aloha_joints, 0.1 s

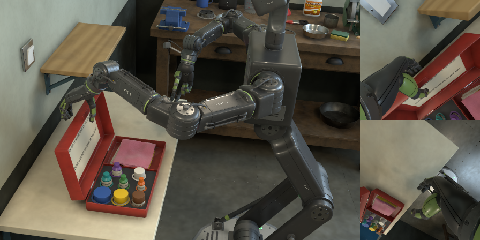R joints 71 71 -81 132 -95 59 -25, 371 -139 971, 17 90 -41, 5 -42 -90, 59, tips 15 9 124, 24 84 125, 6 84 125, -10 40 66, -21 39 60. L joints 90 41 -76 74 73 -68 22, 647 243 1070, 1 -1 -100, -98 20 -1, 63, tips 15 -10 124, 21 -88 126, 4 -88 125, -12 -88 121, -28 -90 109. Torso joints 440. Base. Camera 210 1626 1965, 6 -84 -53, -99 -10 5
[1.563, 0.724, -1.330, 1.291, 1.271, -1.181, 0.378, 0.66, 0.015, -0.010, 0.124, 0.021, -0.088, 0.126, 0.004, -0.088, 0.125, -0.012, -0.088, 0.121, -0.028, -0.090, 0.109, 1.243, 1.237, -1.415, 2.304, -1.657, 1.025, -0.432, 0.62, 0.015, 0.009, 0.124, 0.024, 0.084, 0.125, 0.006, 0.084, 0.125, -0.010, 0.040, 0.066, -0.021, 0.039, 0.060, 0.440, 0.000, 0.000, 0.000]

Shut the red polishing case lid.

[1.549, 0.730, -1.331, 1.303, 1.262, -1.170, 0.385, 0.55, 0.015, -0.020, 0.124, 0.021, -0.084, 0.126, 0.004, -0.085, 0.125, -0.012, -0.084, 0.121, -0.028, -0.086, 0.109, 1.244, 1.237, -1.415, 2.304, -1.657, 1.025, -0.432, 0.62, 0.015, 0.009, 0.124, 0.024, 0.084, 0.125, 0.006, 0.083, 0.125, -0.010, 0.040, 0.066, -0.021, 0.039, 0.060, 0.440, 0.000, 0.000, 0.000]
